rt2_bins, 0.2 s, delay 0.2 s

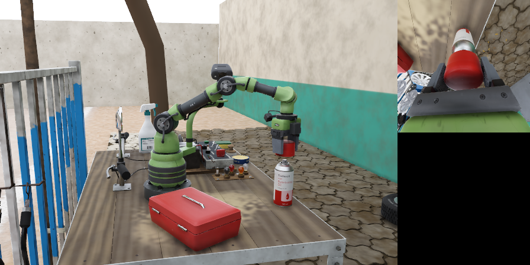R 393 156 1074, 0 0 -100, 33 94 0, 65. Camera 796 -982 1362, -54 82 -19, 83 55 0

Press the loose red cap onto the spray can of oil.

0 128 128 117 128 128 128 95
